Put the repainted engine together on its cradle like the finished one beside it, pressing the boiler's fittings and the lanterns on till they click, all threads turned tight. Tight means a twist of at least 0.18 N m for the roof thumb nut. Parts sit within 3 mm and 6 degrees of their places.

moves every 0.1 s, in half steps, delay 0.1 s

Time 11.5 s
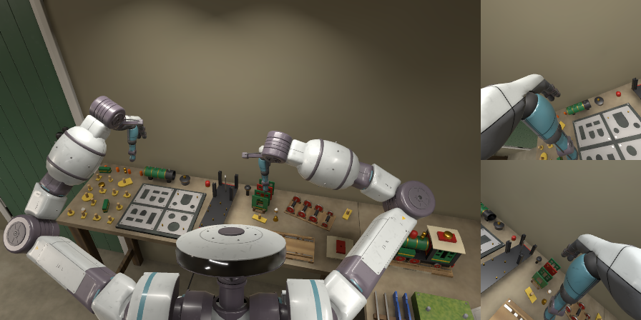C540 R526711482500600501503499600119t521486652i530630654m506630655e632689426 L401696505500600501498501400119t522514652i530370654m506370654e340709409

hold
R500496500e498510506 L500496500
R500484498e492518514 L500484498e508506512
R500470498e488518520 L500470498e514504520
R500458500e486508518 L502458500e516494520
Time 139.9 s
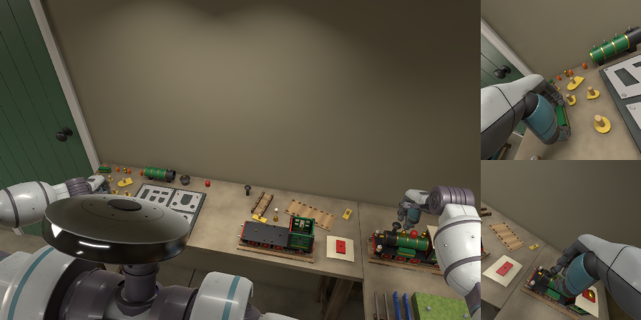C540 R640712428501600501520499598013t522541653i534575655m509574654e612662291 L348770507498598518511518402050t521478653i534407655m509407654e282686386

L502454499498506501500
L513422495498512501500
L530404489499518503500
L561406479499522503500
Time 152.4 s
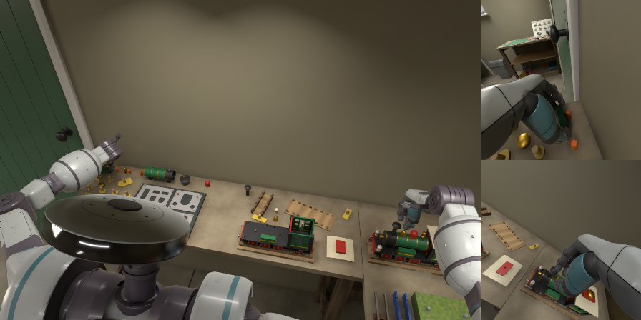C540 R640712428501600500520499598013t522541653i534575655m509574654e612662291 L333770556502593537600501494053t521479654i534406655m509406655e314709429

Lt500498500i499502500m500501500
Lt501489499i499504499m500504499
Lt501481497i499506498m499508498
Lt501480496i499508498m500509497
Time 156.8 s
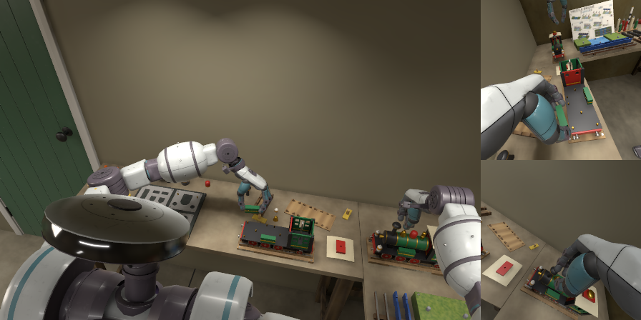C540 R640712428501600500520500598013t522541653i534575655m509574654e612662291 L519744467493594467400495507050t521478653i534408655m509407654e391709460

L580526461492524490500e586528491
L549530477495514493500
L520526490497506497500
L507512497499502498500
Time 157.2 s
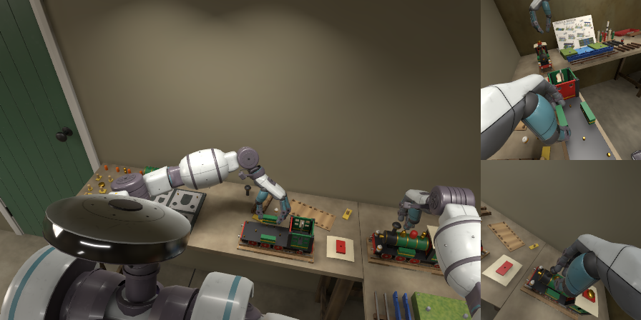C540 R640712428501600500520499598013t522541653i534575655m509574654e612662291 L532750461493593464402500520050t521478653i534408655m509407654e404714458

L502502499
hold
hold
hold
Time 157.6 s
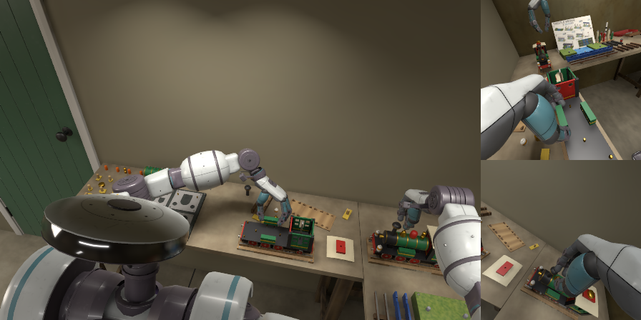C540 R640712428501600500520499598013t522541653i534575655m509574654e612662291 L532750461493593464402501520050t521478653i534408655m509407654e404715458

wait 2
L500502500504500499500
L500506500506500500500
L500510500
L500512500
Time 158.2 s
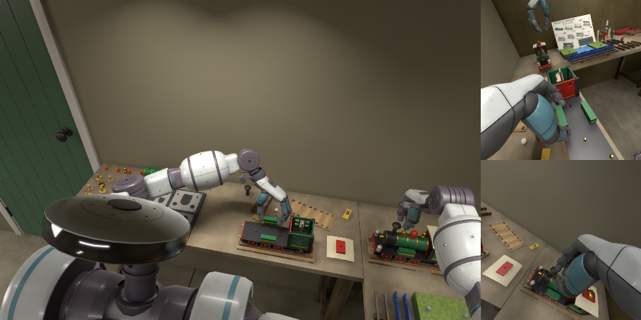C540 R640712428501600500520499598013t522541653i534575655m509574654e612662291 L532751461493594466402500520050t521478653i534408655m509407654e404715458

L500512500
L500510500
L500510500
L500512500
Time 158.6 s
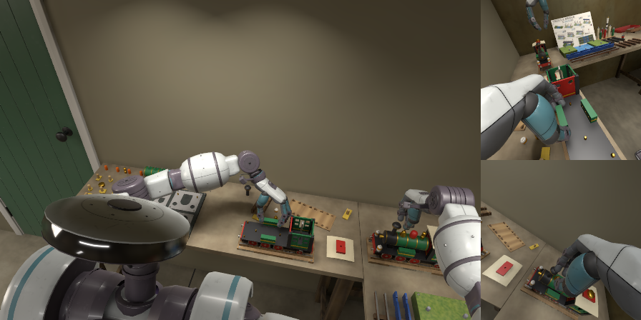C540 R640712428501600500520499598013t522541653i534575655m509574654e612662291 L532753461493594467402500520050t522478653i534408655m509407654e404716458

L500512500
L500510500
L500506500
hold
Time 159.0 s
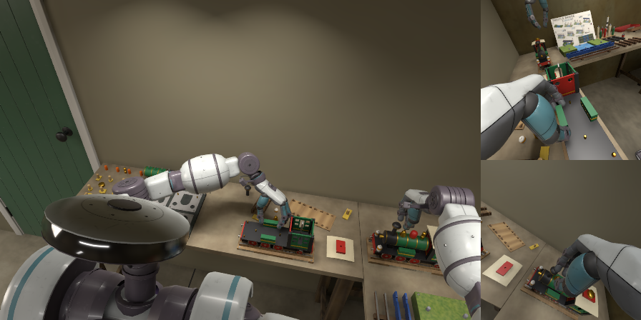C540 R640712428501600500520499598013t522541653i534575655m509574654e612662291 L532756461493594467402500520050t521478653i534408655m509407654e404717458

hold
Lt500486498i499508499m500507499
Lt500495500i500503500m500502500
Lt500501500i500499500m500499500
